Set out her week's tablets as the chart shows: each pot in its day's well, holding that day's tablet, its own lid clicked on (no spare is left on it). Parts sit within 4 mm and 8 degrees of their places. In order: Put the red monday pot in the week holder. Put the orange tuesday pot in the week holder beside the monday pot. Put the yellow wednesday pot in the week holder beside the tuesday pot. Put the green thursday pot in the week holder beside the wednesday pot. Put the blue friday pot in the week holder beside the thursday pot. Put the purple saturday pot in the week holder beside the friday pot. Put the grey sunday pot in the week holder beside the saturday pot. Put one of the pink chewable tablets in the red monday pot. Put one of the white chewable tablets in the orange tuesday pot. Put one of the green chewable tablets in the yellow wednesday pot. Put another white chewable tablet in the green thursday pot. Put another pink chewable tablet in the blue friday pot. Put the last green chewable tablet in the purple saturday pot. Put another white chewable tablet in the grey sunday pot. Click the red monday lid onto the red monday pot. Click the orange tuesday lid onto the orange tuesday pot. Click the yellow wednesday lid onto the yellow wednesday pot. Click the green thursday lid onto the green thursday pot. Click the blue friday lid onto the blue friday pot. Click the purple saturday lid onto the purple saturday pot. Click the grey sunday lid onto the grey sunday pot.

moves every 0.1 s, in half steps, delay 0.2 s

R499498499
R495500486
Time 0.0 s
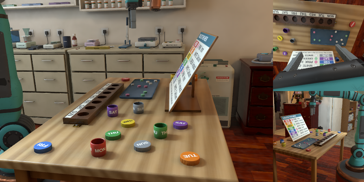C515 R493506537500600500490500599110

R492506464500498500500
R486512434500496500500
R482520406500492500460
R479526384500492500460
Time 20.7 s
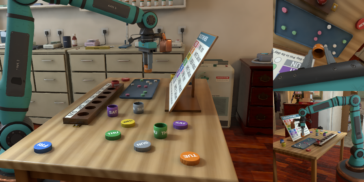C515 R506557566500600500457500590038

R368502434
R368506434
R370514437
R385530444
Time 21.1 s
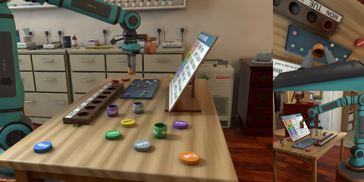C515 R485557556500600500457500590038

R408548454
R439554468
R466550483
R485532492
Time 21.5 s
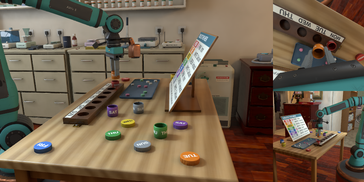C515 R468562547500600500457500590038

hold
hold
hold
hold
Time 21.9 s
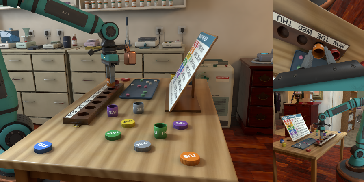C515 R465568546500600500457500590038

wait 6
R499500501
hold
hold
hold
hold
hold
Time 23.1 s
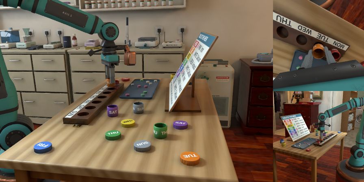C515 R465568546500600500457500590038

R499506499
R499516499
R499522499
R499524499
R500522500
R500520500
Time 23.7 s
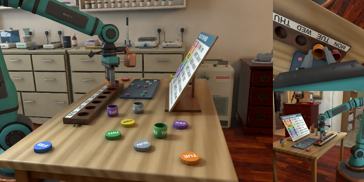C515 R465571546500600500457500590038

R499518501
R497514500
R497510500
hold
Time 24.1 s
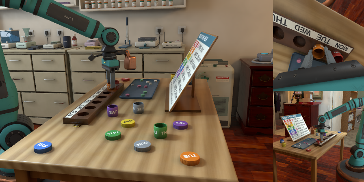C515 R465574546500600500457500590038

hold
hold
hold
R499498499500500500513
hold
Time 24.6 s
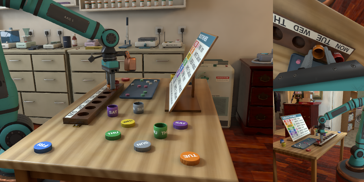C515 R465575546500600500457500590038

hold
hold
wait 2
R501474501
R507450505
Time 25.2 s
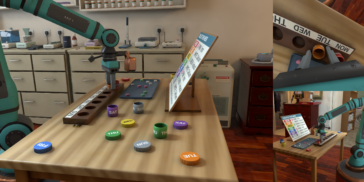C515 R465575546500600500457500590051

R527426518
R551418535500500500506
R581428554
R603446569
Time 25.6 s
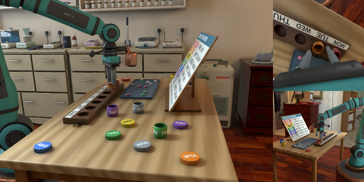C515 R468566548500600500457500590056

R615462577
R623472583
R625478582
R625484582
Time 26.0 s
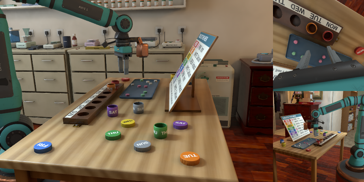C515 R485559559500600500457500590057

R626490583
R624494584
R624498584
R625502582
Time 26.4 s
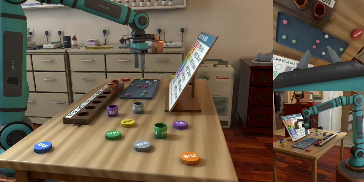C515 R505557573499600500457500590057

R625508582
R625514582
R625518582
R620524580
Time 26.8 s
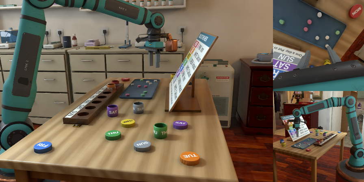C515 R525558586499600500457500590057

R612528574
R599532565
R574532546
R548530529
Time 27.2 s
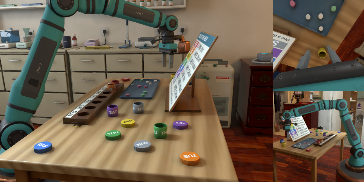C515 R543563598499600500457500590057

R525524515
R510514505
R503506500
hold
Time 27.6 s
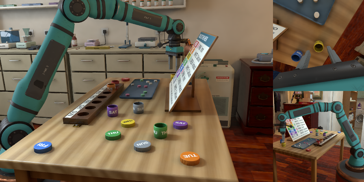C515 R549567603500600500457500590057

R499500499
hold
hold
hold
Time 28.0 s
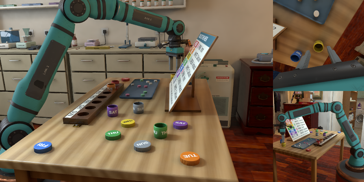C515 R550568603500600500457500590057

R499526499
R496552498
R496560498
R497546500
R499522499
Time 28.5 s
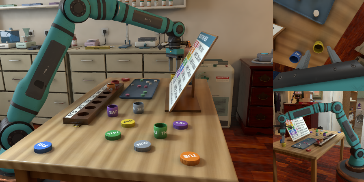C515 R549572603500600500457500590057

hold
hold
hold
hold
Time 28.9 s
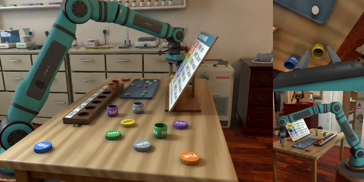C515 R549577603500600500457500590057

hold
hold
R497496497
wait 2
R499496499500500500460
R499496499500500500460
R499498499500500500460
R499498499501500499490
R499498499501500499490
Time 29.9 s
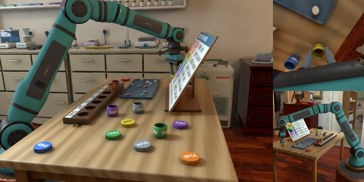C515 R549577603500600500457500590038

R499496499500500500490
R499496499500500500500
hold
hold
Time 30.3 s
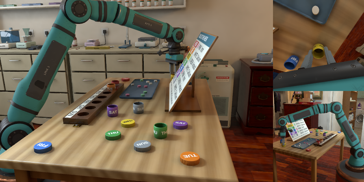C515 R549577603500600500457500590037

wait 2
R497474497
R496448496
R486414488
R474394477
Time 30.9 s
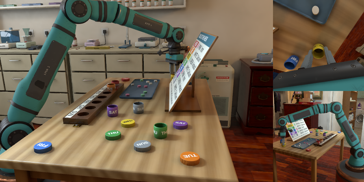C515 R549576603500600500457500590037

R450396456
R424410437
R402434418
R391452409
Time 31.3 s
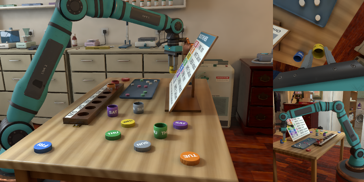C515 R546563600500600500457500590037

R385468405
R383476403
R382482402
R382484402
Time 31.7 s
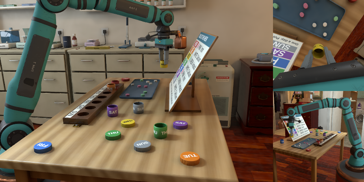C515 R529554585500600500457500590037

R382488402
R382492402
R382496402
R382502402
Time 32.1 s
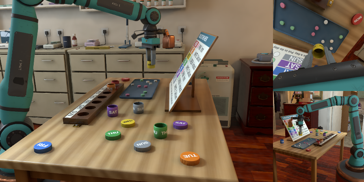C515 R510552570500600500457500590037

R382506402
R382510402
R383514403
R383518403
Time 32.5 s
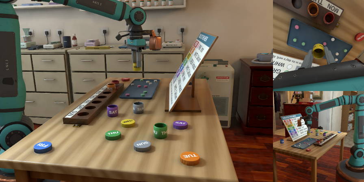C515 R492552554500600500457500590037

R383522403
R386530406
R401544420
R421558436
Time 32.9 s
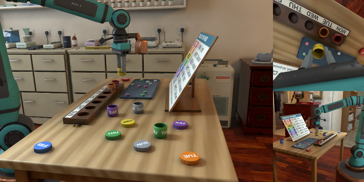C515 R474556539500600501457500590037

R450560459
R471554477
R488534489
hold
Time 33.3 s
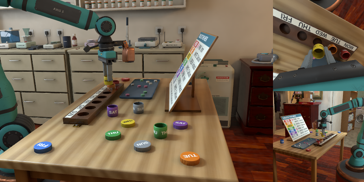C515 R463564529500600500457500590037

hold
hold
hold
hold
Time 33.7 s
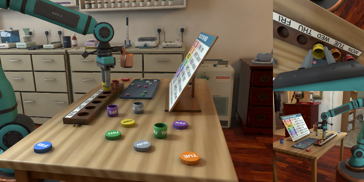C515 R462568528500600500457500590037

hold
R499498501
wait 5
R499508501
R499518501
R499524501
R499524501
R497522500
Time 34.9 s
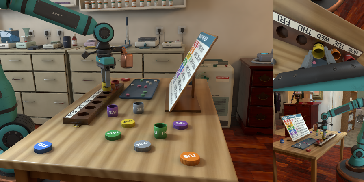C515 R462569529500600500457500590037

R497522500
R499520499
R499516499
hold
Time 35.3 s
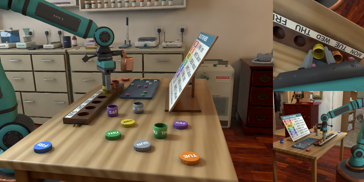C515 R462573529500600500457500590037

hold
R499500501
hold
hold
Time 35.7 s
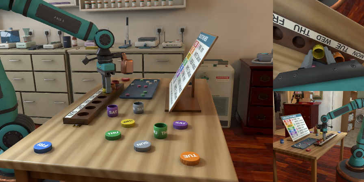C515 R462575529500600500457500590037

hold
R499498499500500500513
hold
hold
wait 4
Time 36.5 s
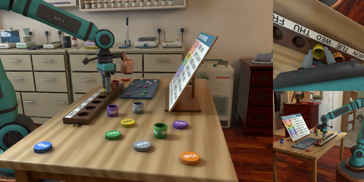C515 R462575529500600500457500590037

hold
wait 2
R500478497
R503454492
R511430471
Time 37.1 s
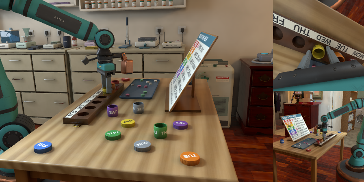C515 R462575529500600500457500590050

R523420447500500500506
R537430416
R548446395
R556462380
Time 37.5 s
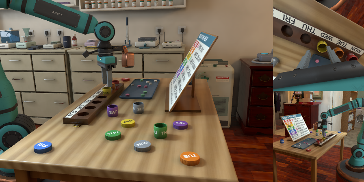C515 R465564522500600500457500590056

R558472373
R559478369
R559482369
R559486369
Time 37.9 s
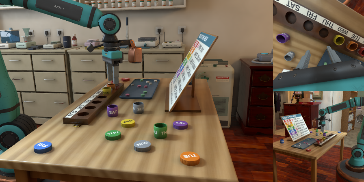C515 R474558503500600501457499590056

R559488369
R559492369
R561496367
R561500367
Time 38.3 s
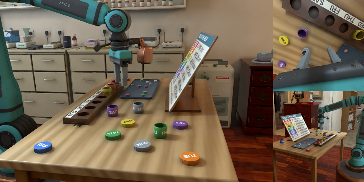C515 R484557483500600501457499590056

R561504367
R559506369
R561510370
R561514370
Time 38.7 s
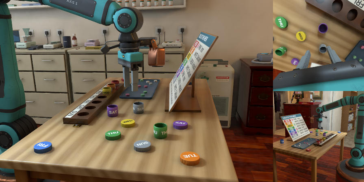C515 R493557463500600501457499590056

R561518370
R559520371
R558524373
R553528382
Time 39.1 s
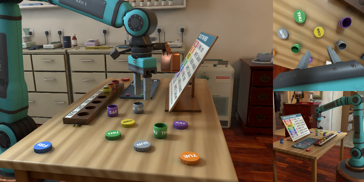C515 R503559442500600501457499590056

R548532398
R534532424
R522530450
R511522474
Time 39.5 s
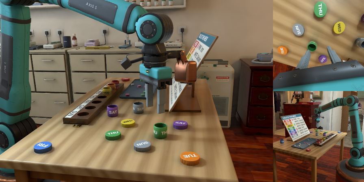C515 R511564425500600501457499590056

R505514490
hold
hold
R499498501
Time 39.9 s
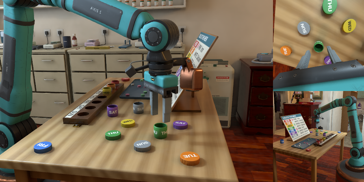C515 R513568422500600500457500590056

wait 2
R499528501
R499554501
R499562501
R499546501
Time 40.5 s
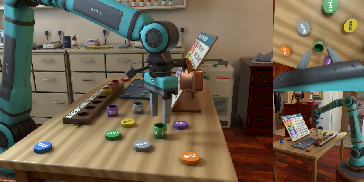C515 R513569422500600500457500590056

R497522503
hold
hold
hold
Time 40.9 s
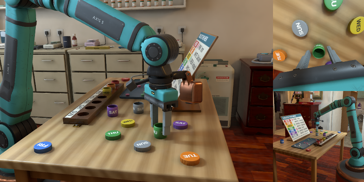C515 R513577422500600500457500590056

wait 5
R498496504500500500460
R498496504500500500460
R497496503500500500460
R499498501500500500461
hold
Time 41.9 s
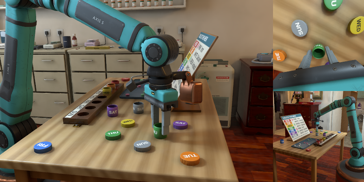C515 R513577422500600500457500590038

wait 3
R497476503
R496452504
R491418511
R485398522
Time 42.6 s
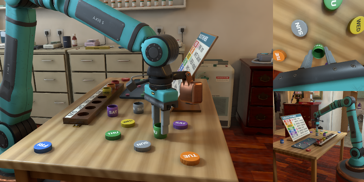C515 R513576422499600500457500590038

R471396548
R457408571
R443430595
R433452608
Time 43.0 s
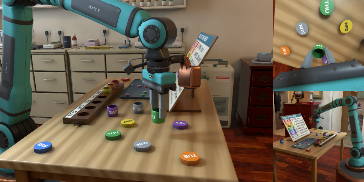C515 R511562426500600500457500590038

R429466618
R426476621
R424480622
R424484622
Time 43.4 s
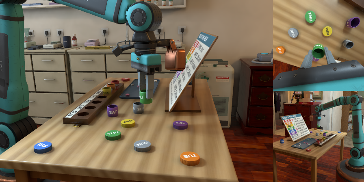C515 R501554443500600500457500590038

R424488622
R426494624
R427498622
R427502622501500499500
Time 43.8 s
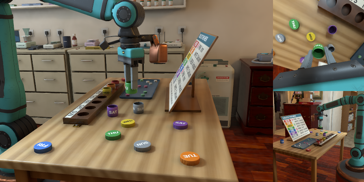C515 R489552462500600500457500590038

R427506622
R426510621
R426514621
R426518621
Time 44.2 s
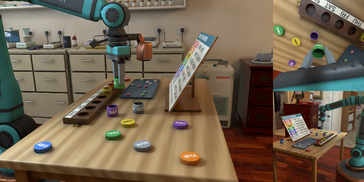C515 R478553481500600499457501590038

R427524619
R429532615
R440548597
R452560578
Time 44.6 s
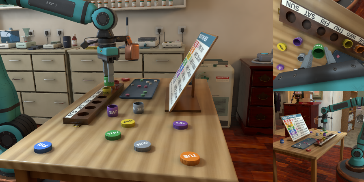C515 R466556499500600499457501590038

R469562549
R484552527
R494534511
hold
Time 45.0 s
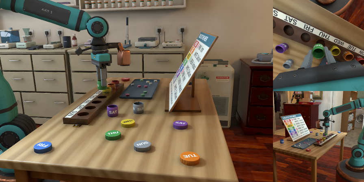C515 R459565511500600500457500590038

hold
hold
hold
hold
